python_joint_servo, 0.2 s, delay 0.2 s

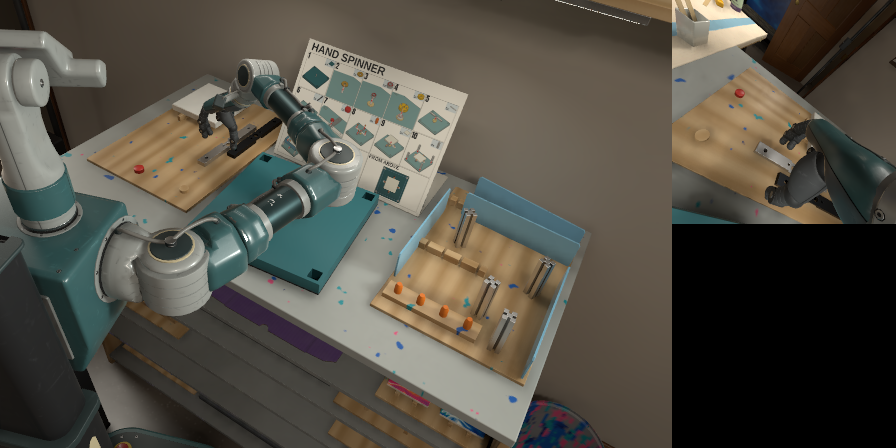R joints 89 33 -85 79 104 -61 -26, 620 -17 940, -1 0 -100, 37 93 0, 65, tips 15 7 124, 24 87 126, 6 87 126, -10 41 66, -21 40 59. Torso joints 611. Base. Camera -406 -443 1708, 72 9 -68, 20 -98 9
arm.servo_j([1.560, 0.573, -1.476, 1.372, 1.818, -1.065, -0.455])
arm.gripper.move(0.065)
arm.move_thumb(0.015, 0.007, 0.124)
arm.move_index(0.024, 0.087, 0.126)
arm.move_middle(0.006, 0.087, 0.126)
arm.move_ring(-0.010, 0.041, 0.066)
arm.move_little(-0.021, 0.040, 0.059)
torso.move(0.611)
base.move(0.000, 0.000, 0.000)

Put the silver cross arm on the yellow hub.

arm.servo_j([1.503, 0.468, -1.501, 1.247, 1.811, -1.001, -0.529])
arm.move_thumb(0.015, 0.007, 0.125)
torso.move(0.613)
